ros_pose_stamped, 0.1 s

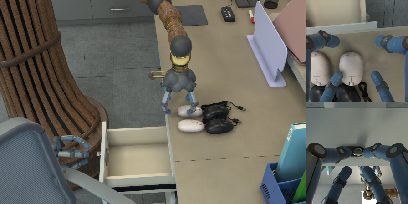R 541 -195 610, 70 69 -19, -40 60 69, 40, tips 0 -30 179, 30 0 178, 0 30 179, -29 0 179. L 764 152 790, 0 0 -100, -100 8 0, 96, tips 0 58 179, 57 0 179, 0 -58 179, -57 0 179. Camera 1442 -749 1818, -50 55 -67, 75 66 -2
right_pose: {position: {x: 0.5408, y: -0.1954, z: 0.6102}, orientation: {x: 0.002, y: 0.772, z: 0.448, w: 0.451}}
right_gripper: {position: 0.0396}
right_thumb: {thumb_x: 0.0000, thumb_y: -0.0296, thumb_z: 0.1787}
right_index: {index_x: 0.0299, index_y: -0.0005, index_z: 0.1782}
right_middle: {middle_x: 0.0001, middle_y: 0.0296, middle_z: 0.1786}
right_ring: {ring_x: -0.0294, ring_y: 0.0001, ring_z: 0.1785}
left_pose: {position: {x: 0.7639, y: 0.1523, z: 0.7901}, orientation: {x: -0.677, y: 0.736, z: 0.000, w: 0.001}}
left_gripper: {position: 0.0962}
left_thumb: {thumb_x: 0.0000, thumb_y: 0.0580, thumb_z: 0.1788}
left_index: {index_x: 0.0572, index_y: 0.0000, index_z: 0.1786}
left_middle: {middle_x: 0.0002, middle_y: -0.0578, middle_z: 0.1788}
left_ring: {ring_x: -0.0572, ring_y: 0.0001, ring_z: 0.1791}

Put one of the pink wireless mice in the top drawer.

right_pose: {position: {x: 0.5387, y: -0.1979, z: 0.6108}, orientation: {x: 0.001, y: 0.772, z: 0.449, w: 0.450}}
right_thumb: {thumb_x: 0.0000, thumb_y: -0.0294, thumb_z: 0.1780}
right_index: {index_x: 0.0305, index_y: -0.0002, index_z: 0.1781}
right_middle: {middle_x: -0.0005, middle_y: 0.0290, middle_z: 0.1786}
right_ring: {ring_x: -0.0297, ring_y: 0.0000, ring_z: 0.1786}
left_pose: {position: {x: 0.7638, y: 0.1522, z: 0.7898}, orientation: {x: -0.677, y: 0.736, z: 0.001, w: 0.000}}
left_gripper: {position: 0.0959}
left_thumb: {thumb_x: 0.0000, thumb_y: 0.0573, thumb_z: 0.1790}
left_index: {index_x: 0.0575, index_y: 0.0000, index_z: 0.1787}
left_middle: {middle_x: 0.0000, middle_y: -0.0574, middle_z: 0.1789}
left_ring: {ring_x: -0.0573, ring_y: 0.0000, ring_z: 0.1788}
